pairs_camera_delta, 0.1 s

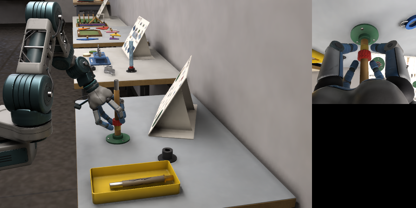R -161 67 1426, 53 79 30, 58 -60 55, 57, tips 0 -38 158, 38 0 157, 0 38 157, -38 0 157. Base. Camera 642, 1 -94 -35

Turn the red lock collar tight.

position x=+1 y=+0 z=-1 rotation rx=+0.6 ry=-23.0 rz=-8.2 grip=+1 index index_x=+0 index_y=+0 index_z=+0 middle middle_x=+0 middle_y=+0 middle_z=+0 ring ring_x=-1 ring_y=+0 ring_z=-1 | base forward=+0 left=+0 turn_left=+0.0
